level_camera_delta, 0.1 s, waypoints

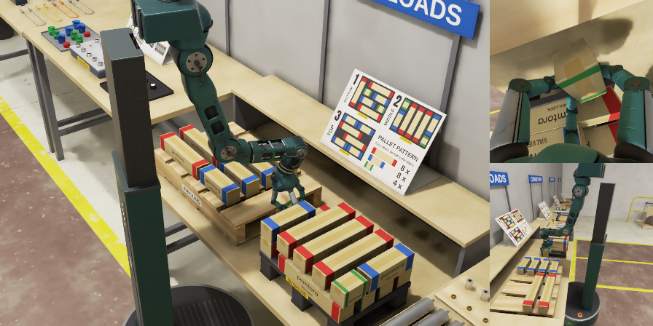R 159 1392 1743, 25 95 -21, 95 -28 -16, 54, tips 0 -25 149, 48 28 153, -22 13 150. Base. Camera 1520, 0 56 83, 100 1 0

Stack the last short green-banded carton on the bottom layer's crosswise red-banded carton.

R506484503500465499486t500506497i475486495m514493494 B500500500
